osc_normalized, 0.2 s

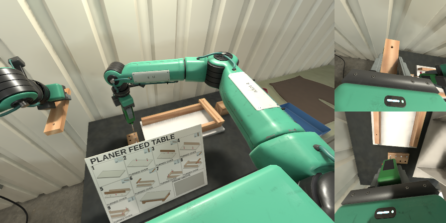R 617 -7 210, 1 -1 -100, -97 -25 -1, 42. L 645 222 341, 71 -1 -70, -1 -100 0, 43. Base. Head -20 45. Camera 134 -27 664, 66 -25 -70, -35 -94 0

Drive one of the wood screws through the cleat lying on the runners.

[-0.002, -0.004, -0.019, 0.000, 0.000, 0.000, 0.42, 0.000, 0.000, 0.000, 0.000, 0.000, 0.000, 0.39, 0.000, 0.000, 0.000, 0.000, 0.000]
